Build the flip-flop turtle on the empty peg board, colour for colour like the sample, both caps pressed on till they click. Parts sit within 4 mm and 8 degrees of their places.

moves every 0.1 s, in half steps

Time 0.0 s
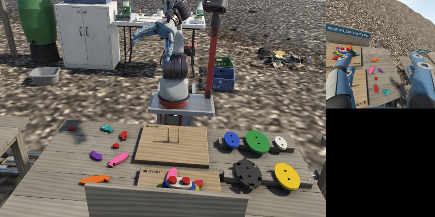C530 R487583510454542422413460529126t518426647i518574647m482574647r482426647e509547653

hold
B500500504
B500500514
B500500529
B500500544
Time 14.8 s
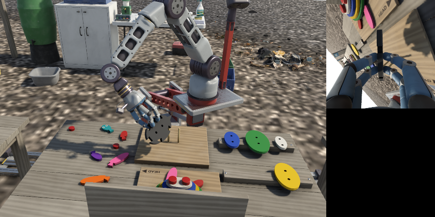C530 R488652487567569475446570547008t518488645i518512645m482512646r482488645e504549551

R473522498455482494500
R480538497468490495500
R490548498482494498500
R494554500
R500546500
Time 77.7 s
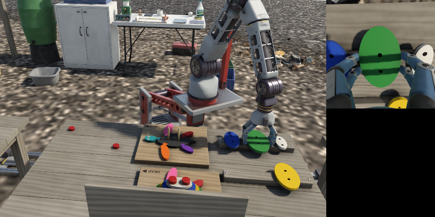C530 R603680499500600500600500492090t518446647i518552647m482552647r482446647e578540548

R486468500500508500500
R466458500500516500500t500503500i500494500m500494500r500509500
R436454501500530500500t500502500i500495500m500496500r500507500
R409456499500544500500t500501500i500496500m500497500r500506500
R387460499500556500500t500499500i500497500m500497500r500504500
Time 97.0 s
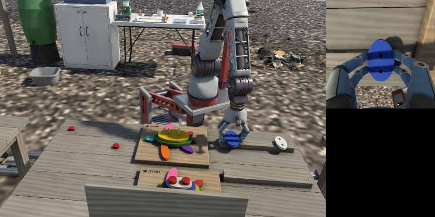C530 R574678501500600500400500506057t518464647i518537646m482537646r482464646e564536550

R456458498500468500500
R425450498500448500500t500505499i500494499m500493499r500506499
R401448496500432500500m500494499
R384448496500420500500
R378450496500414500500
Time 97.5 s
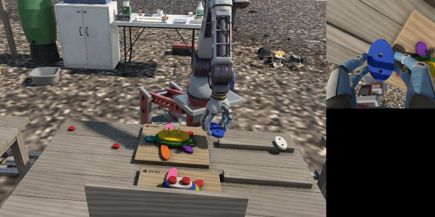C530 R552666501501600500411501454057t518464646i518537646m482537646r482464646e554531561

R373456496499410501500
R371464497500408503500
R373474496500408503500i500493499m500492499r500507499
R378484496501412501500
R395498496501424501500
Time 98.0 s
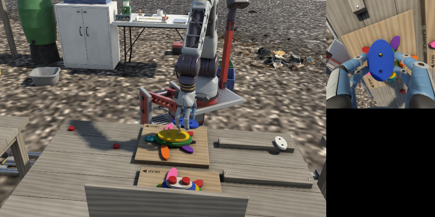C530 R521658500501600501469501405057t518464646i518537646m482537646r482464646e544530565

R418508496500442503500
R451516498500464503500
R475514500500480500500
hold
R497502500
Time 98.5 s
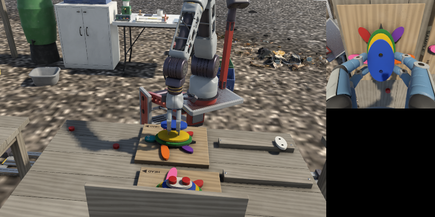C530 R511661500501600501493501400057t518464646i518537646m482537646r482464646e538532561

R500500500500500503500
hold
hold
R501500499
R501502499
R500506500499500499500
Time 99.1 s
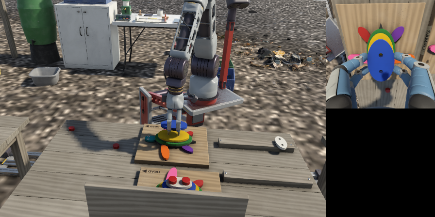C530 R511661500500600501493501400057t518464646i518537646m482537646r482464646e538532561

R500512500497500500500
R500520500
R500528500
R500536500
R500542500
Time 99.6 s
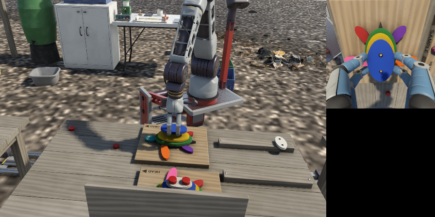C530 R511667500500600500493500400057t518464646i518537646m482537646r482464646e537534558

R500534500
R500520500
hold
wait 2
R500500500t500502500i500496500m500496500r500503500
R500498500t500499500i500500501m500499500r500501500
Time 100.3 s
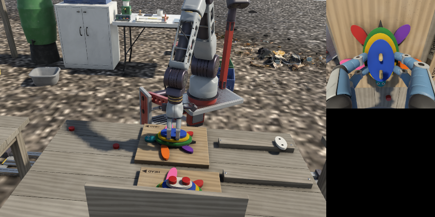C530 R511672500500600500493500400057t518464646i518537646m482537646r482464646e535535554

Ri500501500m500501500r500499500
hold
Rt500499500i500501500m500501500r500499500
Rt500499500i500501500m500501500r500499500
Rt500495500i500505500m500505500r500495500
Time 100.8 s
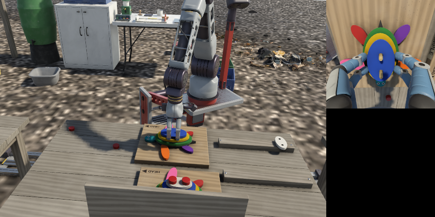C530 R511672500500600500493500400062t518462646i518540647m482539646r482462646e535535555

R500498500t500494500i500506500m500506500r500494500
R503490500i500504500m500504500
R506480500500498500500t500499500i500500499m500501500r500499500
R523466500497490500500t500499500i500499500r500499500
R547460502493482501500t500502500i500499500m500498500r500502500
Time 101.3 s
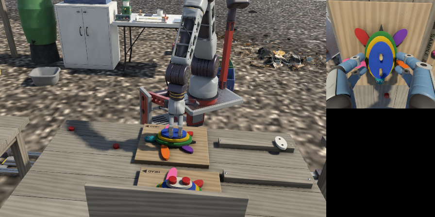C530 R514667500500600498497498400071t518457646i518543646m482544647r482457646e537534558

R579458504484470507500i500497500m500497500r500503500
R603464502477460508500t500506500i500492500m500492500r500508500
R623470503472452508500t500502500i500497500m500498500r500502500
R632478503470448507500t500504500i500496500m500496500r500504500
R636484504474446505500i500497500m500497500r500503500
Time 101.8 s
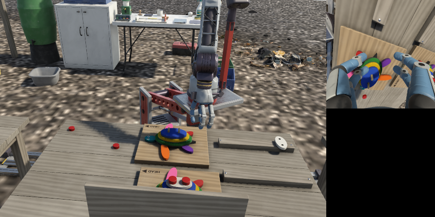C530 R543659500498597476535479409060t518462647i518538646m482538647r482462646e551527575

R637490503482446504500t500506499i500491499m500491499r500509499
R639496501490446504500t500502500i500498500m500498500r500502500
R639500501494446503500t500503500i500496500m500496500r500504500
R637506500497446503500t500499501i500503501m500502501r500497501
R639512499497446503500m500502500
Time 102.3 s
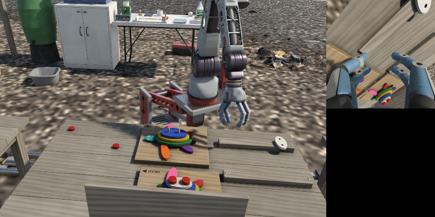C530 R577658500506595470573475437052t518465647i518534647m482534647r482466647e558526579

R639518499497446503500t500499500
R637522500497448503500i500501500r500499500
R637528500497448503500
R634534500497448503500
R620536500496454504500
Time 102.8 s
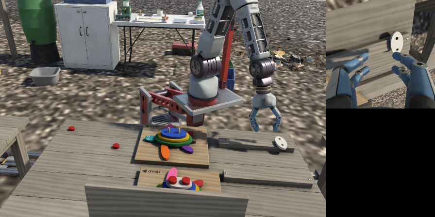C530 R611665500516595472594477476054t518465647i518535647m482535646r482465647e570530568

R602534498496460504500
R575526499497472503500
R547518499500482500500
R521510502499492499500
hold
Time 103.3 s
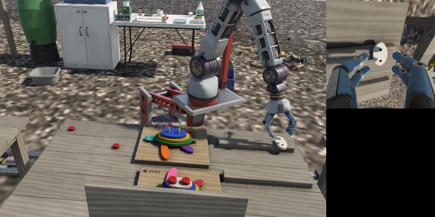C530 R625670500519595474598479494054t518465647i518535647m482535646r482465647e580534562

R501500501
hold
hold
R500502497504500501500
R501506496508500506500
R506512492515500513500
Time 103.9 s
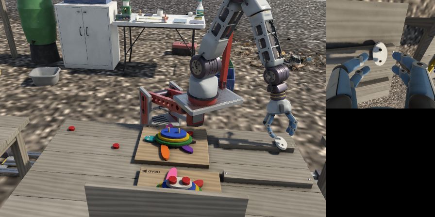C530 R625670499518595476598480494054t518465647i518535647m482535646r482465647e580535561

R509516492522498517500
R510520487527500519500
R510522487527500519500
R509526489522500517500
R506526492515500513500
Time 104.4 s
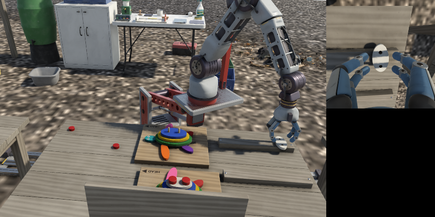C530 R627675497503600496600497492054t518465647i518535647m482535646r482465647e588542550

R501526496508500506500
R501522499503500503500t500502500i500498500m500498500r500502500
R500516500t500505500i500495500m500495500r500505500
R501510499500500500500i500495500m500492500r500505500
Rt500505500i500495500m500495500r500505500
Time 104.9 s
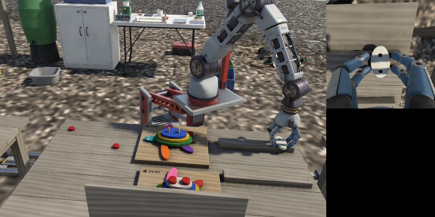C530 R627680497499600500600501492047t518469647i518532647m482531646r482468647e591545546

R500502500t500505500i500494500m500495500r500506500
Rt500505500m500496500
Rt500502499i500497499r500503499
Rt500505499i500492498m500492498r500508498
Ri500491498m500491498r500509498
Rt500505499r500508498
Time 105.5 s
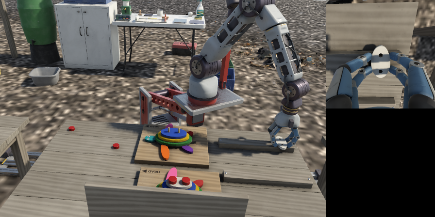C530 R627681497500600500600500492037t518474646i518526646m482526646r482473646e591545546

Rm500493498
R500500500
R499494499
R494484500500502500500i500494499
R479470501500508500500
R458460502500516500500
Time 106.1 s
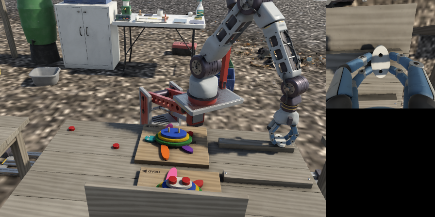C530 R625676497500600500599500488036t518474646i518526646m482526646r482473646e589544548

R428454501500526500500
R404454502500536500500
R387458502500544500500
R378462502500548500500
R373466502501548501500
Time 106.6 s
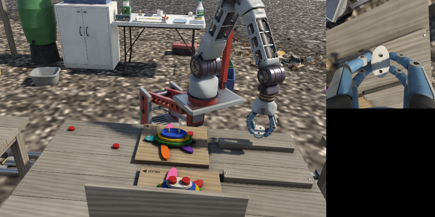C530 R598666497501600500589500455036t518474646i518526646m482526646r482473646e573535556

R371470503501548501500
R371474503500548503500
R371474503499550501500
R371478503500550503500
R370482501501550501500
